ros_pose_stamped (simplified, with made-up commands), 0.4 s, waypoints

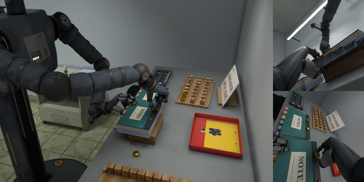R 618 91 889, 0 0 -100, 48 88 0, 10, tips 14 29 124, 15 63 125, 7 44 70, -10 40 62, -21 39 56. L 501 117 848, 98 3 -19, -19 -1 -98, 35, tips 16 -23 124, 24 -73 125, 7 -73 124, -11 -43 56, -22 -42 51. Base. Camera 854 -807 1433, -30 84 -45, 94 33 -2
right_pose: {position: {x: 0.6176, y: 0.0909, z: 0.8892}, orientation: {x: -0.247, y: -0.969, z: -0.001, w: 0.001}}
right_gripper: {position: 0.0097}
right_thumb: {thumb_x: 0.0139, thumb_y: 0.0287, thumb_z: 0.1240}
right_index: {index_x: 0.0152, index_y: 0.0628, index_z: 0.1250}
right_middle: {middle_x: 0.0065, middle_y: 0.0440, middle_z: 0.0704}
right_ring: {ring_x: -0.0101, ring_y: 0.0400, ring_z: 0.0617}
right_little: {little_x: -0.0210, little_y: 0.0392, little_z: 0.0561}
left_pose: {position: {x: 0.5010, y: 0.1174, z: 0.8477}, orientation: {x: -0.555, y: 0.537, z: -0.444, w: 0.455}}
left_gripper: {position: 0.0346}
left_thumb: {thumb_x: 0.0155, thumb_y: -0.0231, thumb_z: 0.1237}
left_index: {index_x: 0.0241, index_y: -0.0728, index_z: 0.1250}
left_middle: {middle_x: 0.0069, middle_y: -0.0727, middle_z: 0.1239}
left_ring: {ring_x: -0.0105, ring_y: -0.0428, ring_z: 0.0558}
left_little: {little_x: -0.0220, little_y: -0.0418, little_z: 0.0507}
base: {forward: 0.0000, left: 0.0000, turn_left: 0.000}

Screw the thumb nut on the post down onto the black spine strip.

right_pose: {position: {x: 0.6176, y: 0.0912, z: 0.8897}, orientation: {x: -0.533, y: -0.846, z: -0.002, w: 0.004}}
right_gripper: {position: 0.0000}
right_thumb: {thumb_x: 0.0177, thumb_y: 0.0448, thumb_z: 0.1199}
right_index: {index_x: 0.0175, index_y: 0.0468, index_z: 0.1194}
right_middle: {middle_x: 0.0065, middle_y: 0.0440, middle_z: 0.0664}
right_ring: {ring_x: -0.0100, ring_y: 0.0410, ring_z: 0.0577}
right_little: {little_x: -0.0209, little_y: 0.0398, little_z: 0.0529}
left_pose: {position: {x: 0.5022, y: 0.1168, z: 0.8477}, orientation: {x: -0.556, y: 0.540, z: -0.441, w: 0.452}}
left_gripper: {position: 0.0196}
left_thumb: {thumb_x: 0.0221, thumb_y: -0.0728, thumb_z: 0.0959}
left_index: {index_x: 0.0209, index_y: -0.0470, index_z: 0.1169}
left_middle: {middle_x: 0.0056, middle_y: -0.0504, middle_z: 0.1157}
left_ring: {ring_x: -0.0107, ring_y: -0.0429, ring_z: 0.0557}
left_little: {little_x: -0.0213, little_y: -0.0409, little_z: 0.0512}
base: {forward: -0.0001, left: 0.0000, turn_left: 0.000}
